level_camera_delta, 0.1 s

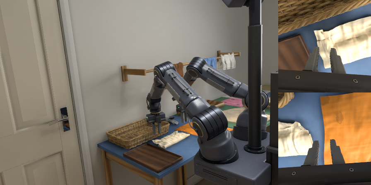R 263 542 1570, 0 100 0, 74 0 67, 22. L 62 550 1417, 0 100 0, 96 0 29, 22. Base. Camera 631, -2 20 98, 100 9 0

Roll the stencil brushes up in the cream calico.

R537490505500500500500 L505494491500518500500 B500500500
